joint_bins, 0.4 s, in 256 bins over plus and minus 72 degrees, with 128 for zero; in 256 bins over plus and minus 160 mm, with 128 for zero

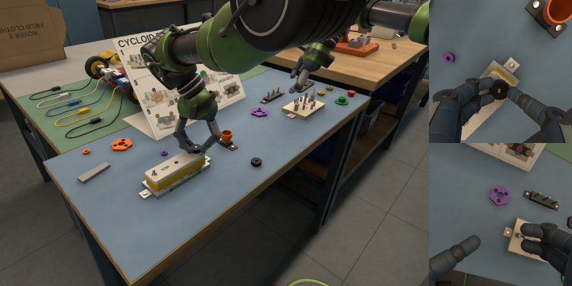R joints 31 -18 109 33 -95 37, 392 -317 131, 45 -13 -88, 21 -95 25, 49, tips 0 -34 131, 12 33 132, -12 33 132. L joints -21 24 50 25 -101 43, 500 19 60, 5 2 -100, -92 -39 -6, 16, tips 0 17 143, 12 -17 146, -12 -14 145. Torso joints 826. Base. Camera 151 449 449, 47 -68 -56, -83 -56 0

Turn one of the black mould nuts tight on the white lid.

128 128 128 128 128 128 100 128 128 128 128 128 128 128 128 128 118 131 123 80 123 52 2 128 128 128 128 128 128 128 128 128 128 128 128 128
